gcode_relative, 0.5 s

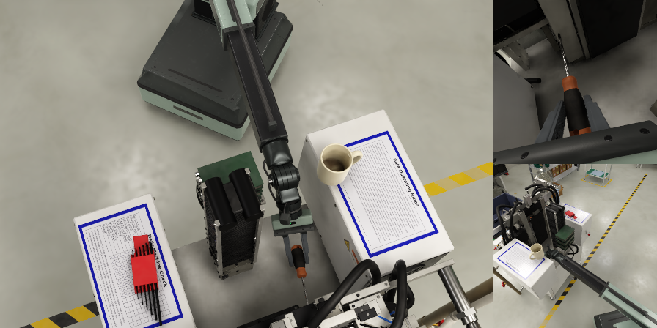R 845 677 767, 57 47 -67, 54 -83 -13, 33. Camera 1325 687 2514, -36 -14 -92, -42 91 2

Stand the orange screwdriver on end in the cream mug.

G91 G1 X0.0 Y0.3 Z5.5 A0.2 B-0.2 C0.4 S0.0
